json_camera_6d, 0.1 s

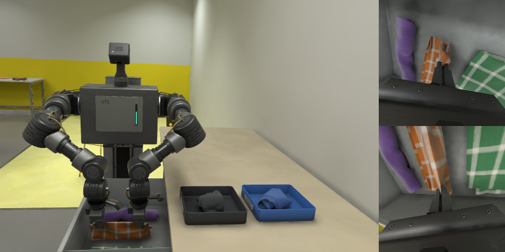R -360 395 1241, -9 81 58, 9 59 -80, 4. L -204 398 1261, -9 81 58, 9 59 -80, 3. Base. Camera 1385, 5 -97 -22
{"right": {"position": [-0.360, 0.395, 1.241], "rotation": [0.991, 0.018, 0.129, 0.093, 0.589, -0.802], "gripper": 0.004}, "left": {"position": [-0.204, 0.398, 1.261], "rotation": [0.992, 0.016, 0.129, 0.095, 0.587, -0.804], "gripper": 0.003}, "base": [0.000, 0.000, 0.000]}

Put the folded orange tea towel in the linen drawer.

{"right": {"position": [-0.359, 0.414, 1.228], "rotation": [0.991, 0.019, 0.129, 0.091, 0.611, -0.787], "gripper": 0.005}, "left": {"position": [-0.203, 0.417, 1.249], "rotation": [0.992, 0.016, 0.129, 0.092, 0.615, -0.783], "gripper": 0.000}, "base": [0.000, 0.000, 0.000]}
